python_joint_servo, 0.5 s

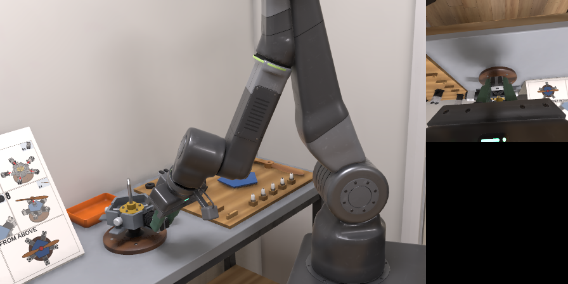R joints -24 23 133 -91 25 -46, 435 65 894, 52 -23 -82, 41 91 0, 25. Torso joints 405. Base. Camera -26 988 1424, 32 -89 -33, -94 -32 -6
arm.servo_j([-0.418, 0.403, 2.317, -1.593, 0.439, -0.797])
arm.gripper.move(0.025)
torso.move(0.405)
base.move(0.000, 0.000, 0.000)

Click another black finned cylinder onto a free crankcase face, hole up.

arm.servo_j([-0.386, 0.414, 2.296, -1.604, 0.425, -0.817])
arm.gripper.move(0.000)
